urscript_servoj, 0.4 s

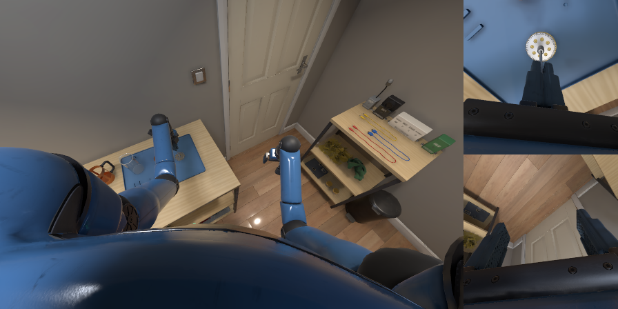R joints -10 9 106 0 -103 5, 516 -139 1035, 20 4 -98, -9 100 2, 94. L joints 26 24 77 0 -101 -124, 530 431 987, 0 0 -100, 99 -14 0, 4. Torso joints 839. Base. Camera 96 11 1749, 51 9 -86, 18 -98 0
servoj([-0.1730, 0.1610, 1.8513, 0.0023, -1.8063, 0.0886]) # right
rq_move(0) # right
servoj([0.4488, 0.4165, 1.3428, 0.0019, -1.7594, -2.1593]) # left
rq_move(244) # left
set_torso([0.839])
set_base([0.000, 0.000, 0.0000])

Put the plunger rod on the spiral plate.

servoj([-0.1745, 0.1633, 1.8485, 0.0015, -1.8066, 0.0897]) # right
servoj([0.4544, 0.4099, 1.3401, 0.0065, -1.7457, -2.8993]) # left
rq_move(255) # left
set_base([0.000, 0.000, 0.0004])
